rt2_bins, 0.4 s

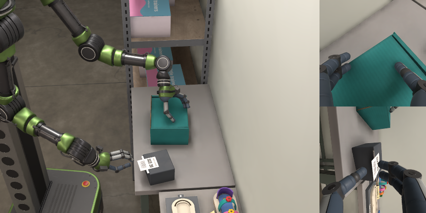R 497 -240 89, 88 37 -30, 28 11 95, 22, tips 0 -20 145, 12 18 147, -12 19 147. L 694 53 127, 55 -22 -81, -54 -83 -14, 86, tips 0 52 146, 12 -51 147, -12 -50 146. Base. Camera 747 -1427 1438, -7 75 -65, 100 10 0

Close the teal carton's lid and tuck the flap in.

0 137 119 124 131 121 127 210 128 128 128 128 128 128 128 128 128 128 128 128 128 128 128 84 128 128 128 128 128 128 128 128 128 128 128 128
